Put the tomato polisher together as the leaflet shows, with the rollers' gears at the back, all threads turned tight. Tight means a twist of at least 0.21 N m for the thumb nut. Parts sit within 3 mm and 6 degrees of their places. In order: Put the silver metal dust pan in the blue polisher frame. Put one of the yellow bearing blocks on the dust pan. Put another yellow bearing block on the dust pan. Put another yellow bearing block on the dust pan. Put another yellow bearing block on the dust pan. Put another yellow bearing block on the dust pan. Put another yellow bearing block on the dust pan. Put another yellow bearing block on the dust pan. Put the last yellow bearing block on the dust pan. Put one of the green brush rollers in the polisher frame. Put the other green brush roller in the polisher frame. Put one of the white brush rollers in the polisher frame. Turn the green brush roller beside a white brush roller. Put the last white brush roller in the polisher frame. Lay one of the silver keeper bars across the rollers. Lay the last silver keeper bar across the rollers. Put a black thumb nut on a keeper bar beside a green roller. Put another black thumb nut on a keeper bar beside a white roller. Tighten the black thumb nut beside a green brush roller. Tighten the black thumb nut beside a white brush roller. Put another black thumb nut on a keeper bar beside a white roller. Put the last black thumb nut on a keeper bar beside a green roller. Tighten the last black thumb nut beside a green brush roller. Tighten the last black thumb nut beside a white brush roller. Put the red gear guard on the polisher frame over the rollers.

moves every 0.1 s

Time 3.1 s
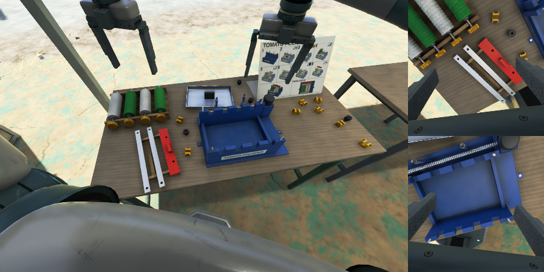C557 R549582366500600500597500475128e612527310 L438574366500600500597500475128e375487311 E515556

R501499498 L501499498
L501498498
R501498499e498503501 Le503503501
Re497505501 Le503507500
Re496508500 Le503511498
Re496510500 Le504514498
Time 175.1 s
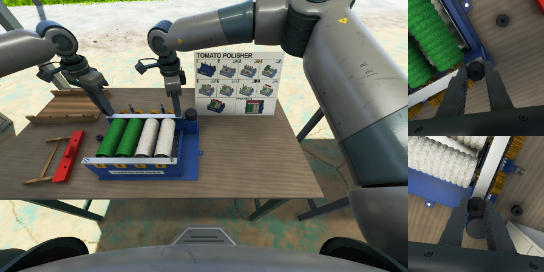C553 R469608363500600500479500598027e549524339 L397608363500600500407500537027e348543293 E500552

hold
hold
hold
hold
R502500499500475500510 L501499499500476500510
R502500499500452500500 L501499499500452500500e501498501
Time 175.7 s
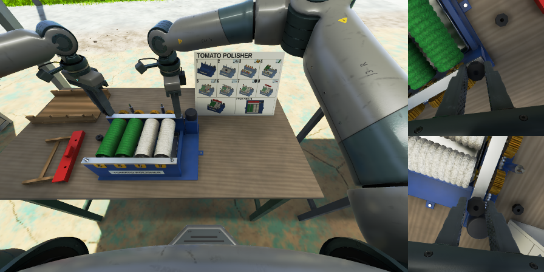C553 R469608363500600500476500597037e549524340 L397608362500600500406500534035e347543293 E500552

R501499499500434500500e501513503 L501499499500434500500
R501499499500427500500 L501499499500427500500
R500498498500425500500 L501498499500425500500
R501499499500424500500 L501499498500424500500
R500499499500424500500 L501499499500424500500e501498501
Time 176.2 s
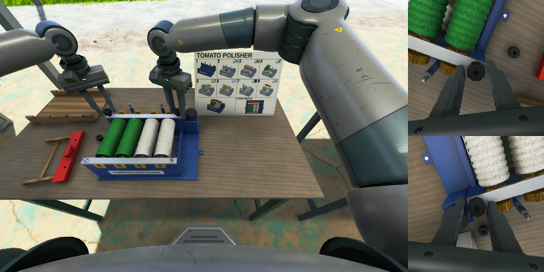C553 R469608363500600500406500534037e550528341 L397608362500600500419500441037e347542293 E500552

R501500499500424500500 L501499499500424500500
R501499499500424501500 L501498499500424501500
R501499499500424500500 L501498498500423501500e503497504
R501499499500424500500 L501498499500423500500
R501499498500424500500 L501499499500424500500
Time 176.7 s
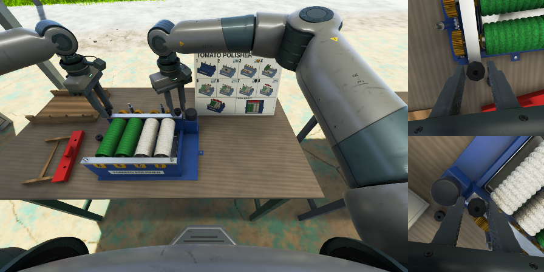C553 R469608363500600500424500435037e551533341 L397607362500600500513500401037e347541293 E500552

R500499498500424500500 L501499499500424500500e502499503
R500499499500424500500 L501499499500424500500
R501499499500424500500 L501498499500423500500e502495502
R501499499500424500500 L501499499500423500500
R501499499500424500500 L501499499500424500500
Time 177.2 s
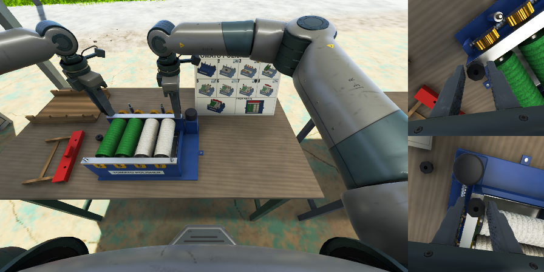C553 R468607363500600500521500402037e551537342 L397607362500600500593500464037e348540293 E500552

R501499499500424500500 L501499499500424500500
R501499499500424500500 L501499499500424500500e501497501
R501499499500424500500 L501499499500423500500
R501499499500424500500 L502498499500423500500
R501499499500424500500 L501498498500424500500
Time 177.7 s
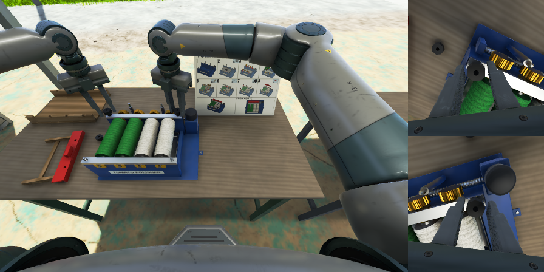C553 R468607363500600500596500471037e551540342 L397607362500600500576500565037e348539293 E500552

R501499499500424500500 L501498499500424500500e501497501
R501500499500424500500 L501499499500424500500
R501499499500424500500 L501499499500424500500
R501499499500428500500 L501499499500427500500
R501499499500448500500 L501499499500447500500e501498501
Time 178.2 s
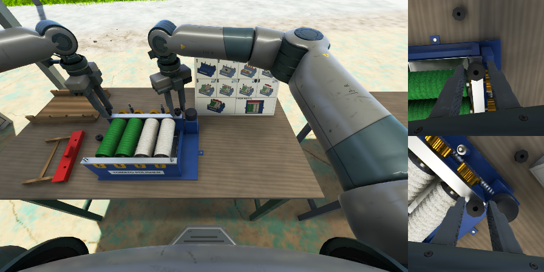C553 R468608363500600500573500569037e551542343 L397607362500600500481500598037e348538293 E500552

Re497500500
R501499498501488500500
L501498499501496500500
hold
R501499499500500500500
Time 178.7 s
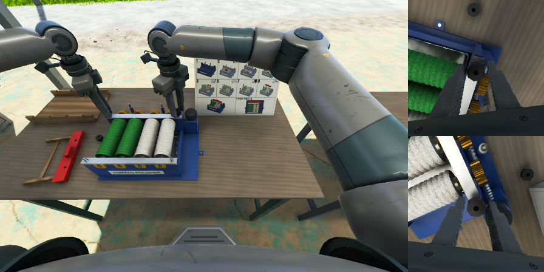C553 R468608363500600500553500585037e551542343 L397608362500600500456500590037e348538293 E500552

hold
R501499499500513500463 L501499499500513500463
R501499499500535500500 L501499499500536501500
R501499499500556500500 L501499499500557501500
R502499499500569500500 L502499499500569500500
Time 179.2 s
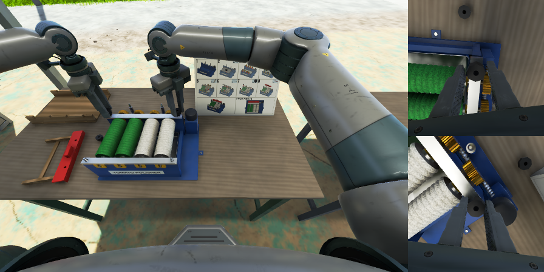C553 R468608363500600500576500565027e551541343 L397608362500600500486500599037e348538293 E500552

R502499499500574500500 L501499498500574500500e502502503
R502499500500575500500 L501499498500575500500
R502499500500576500500 L501498499500576500500
R502499500500576500500e499493499 L501498499500576500500
R502499500500576500500 L501498499500576500500
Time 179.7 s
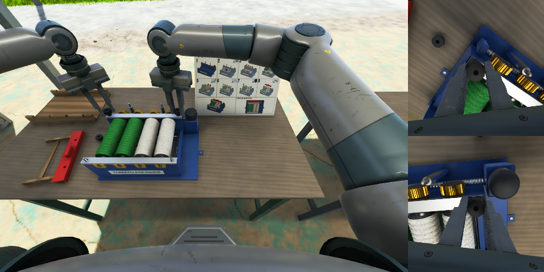C553 R468608363500600500595500468027e551539342 L397607362500600500578500562028e348539293 E500552

R502499500500576500500 L501498499500576500500e501502502
R502499499500576500500 L501498499500577500500
R502499499500576500500 L501498499500577500500e502500503
R502499499500576500500 L501498499500577500500
R502499499500576500500 L501498499500576500500
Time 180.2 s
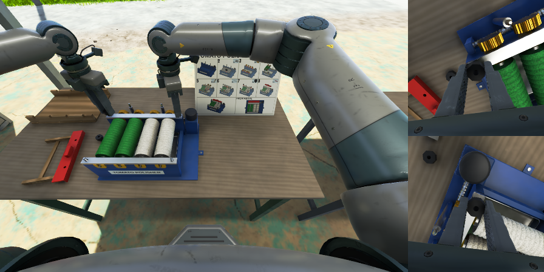C553 R468608363500600500528500404027e551536342 L397608362500600500596500471028e348540293 E500552

R502499499500576500500 L501498499500576500500e501503502
R502499499500576500500 L501498499500576500500
R502499499500576500500 L501498499500577500500
R502499499500576500500 L501498499500577500500e500500500
R502499499500576500500 L501498499500577500500
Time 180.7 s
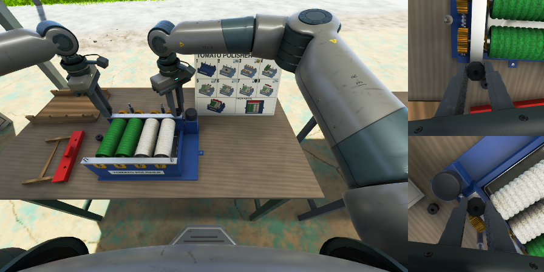C553 R468608363500600500423500436027e551533341 L397608362500600500510500401028e348541293 E500552

R502499499500576500500 L501499499500576500500
R502499498500576500500 L501499499500576500500
R502499498500576500500e495488498 L501499499500576500500e501502501
R502499498500576500500 L501499499500577500500
R502499498500576500500 L501499499500577500500
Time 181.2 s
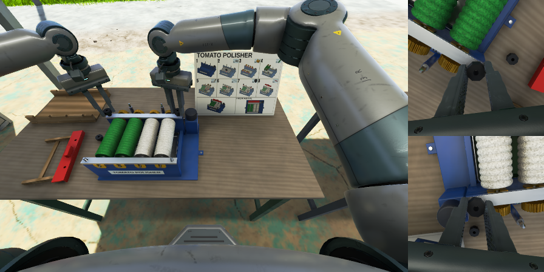C553 R468608363500600500407500536027e550529341 L397608362500600500418500443028e348542293 E500552

R502499498500576500500 L501499499500577500500
R502499499500576500500 L501499499500576500500e501503502
R502499499500564500500 L501499499500563500500
R502499499500541500500 L501498499500541500500
R501499499500520500500
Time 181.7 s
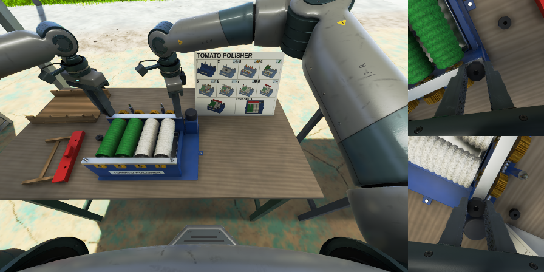C553 R468608363500600500474500597027e549524340 L397608362500600500405500532028e347543293 E500552

hold
hold
hold
hold
R501499499500477500510 L501498499500477500510
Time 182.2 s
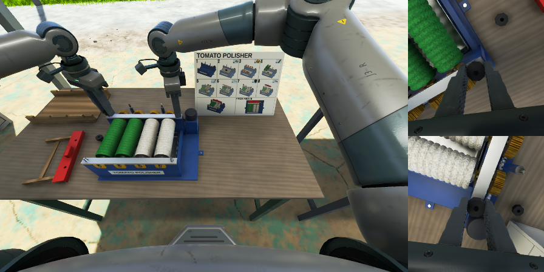C553 R468608363500600500480500598027e549524339 L397608362500600500408500539028e347543293 E500552

R501499499500453500500 L501498499500454500509e501498501
R502499499500435500500 L501499498500436500500
R501499499500428500500 L501499498500430500500
R501499499500425500500 L501499499500428500500e501497501
R501499499500424500500 L501498499500427500500
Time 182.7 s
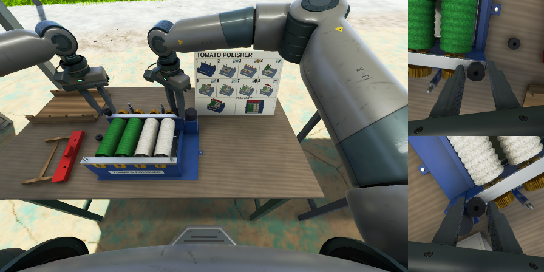C553 R468608363500600500415500553037e550528340 L397608362500600500408500462037e347542293 E500552

R501499498500424500500 L501498499500426500500
R501499498500424500500 L501499499500426500500
R501499499500424500500 L501499499500426500500e502499503
R501499499500424500500 L501499499500426500500
R501499499500424500500 L501499499500426500500
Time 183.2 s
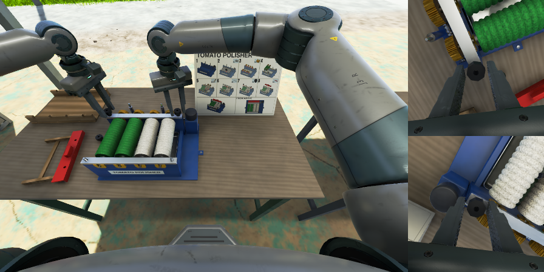C553 R468608363500600500408500461037e550533341 L397608362500600500475500403037e347541293 E500552

R501499499500424500500 L501499498500426500500e503497504
R501499499500424500500 L501499498499426500500
R501500499500424500500 L501498499500426500500
R501499499500424500500 L501498499500426500500e502496502
R501499499500424500500 L501499499500427500500
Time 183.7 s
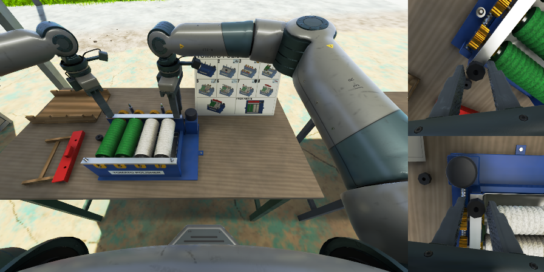C553 R468608363500600500500500400037e551537342 L397608362500600500578500437037e347541293 E500552

R501499498500424500500 L501499499500427500500
R501499498499424500500 L501499499500426500500
R501499499499424500500 L501498499500426500500e501498501
R501499499500425500500e499503500 L501498499500426500500
R501499499500425500500 L501498499500426500500
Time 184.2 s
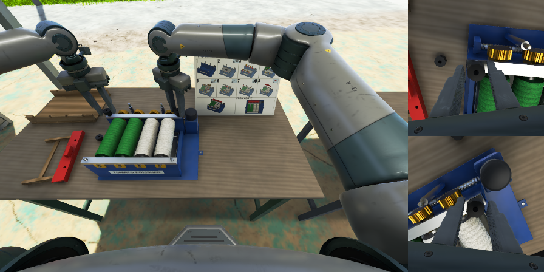C553 R468608363500600500587500451037e551539342 L397607362500600500594500534037e348539293 E500552

R501499499500424500500 L501499499500426500500
R501499499500424500500 L501499499500426500500e501497501
R501499499500424500500 L501499499500426500500
R501499499500424500500 L501498499500426500500
R501499499500428500500 L501499498500430500500
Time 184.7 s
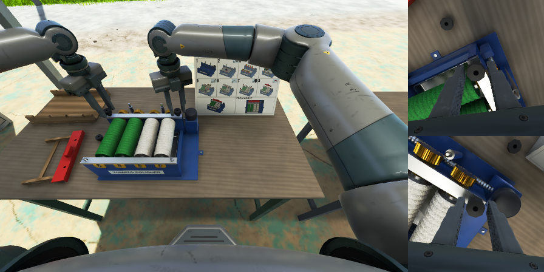C553 R468608363500600500585500552037e551541342 L397607362500600500518500598037e348538293 E500552

R501499499500448500500 L501499499500450500500
R501499499500470500500 L501499499500472500500
hold
hold
hold
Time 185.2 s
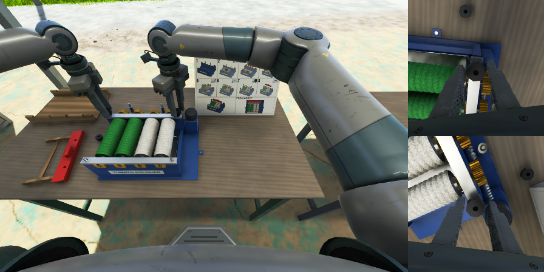C553 R469608363500600500553500585037e551542343 L397607362500600500474500597037e348539293 E500552

hold
hold
R501499499500524500463 L501499499500523500463e501497501
R501499499500548500500 L501499499500546500500
R501499499501566500500 L501499499501563500500
R502499499501573500500 L501499499501570500500
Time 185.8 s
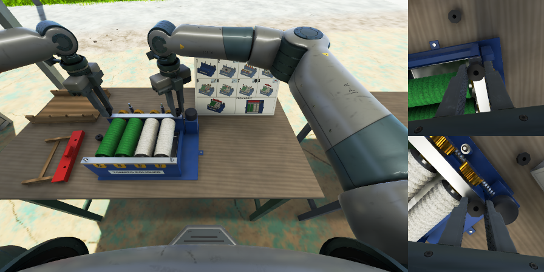C553 R468608363500600500582500558027e551541343 L397608362500600500512500599027e348538293 E500552

R502499499501575500500 L501499499500572500500e501502502
R502499499500576500500 L501499498500573500500
R502499499500576500500 L501499498500574500500
R502499499500576500500 L501499498500574500500
R502499499500576500500 L501499498500574500500e501503502
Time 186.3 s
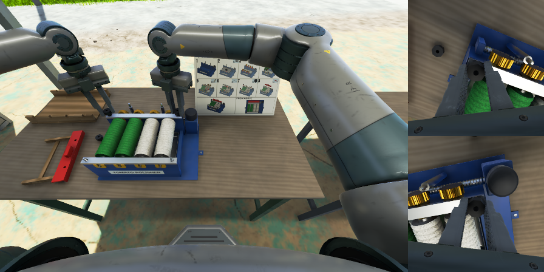C553 R468608363500600500591500458027e551540342 L397608362500600500591500542027e348540293 E500552

R502499499500576499500 L501499498500574500500
R502499499500576499500e496493499 L501499498500574500500
R502499499500576499500 L501499498500574500500
R502499499500577500500 L501499498500574500500e501502502
R502499499500577500500 L501499498500574500500
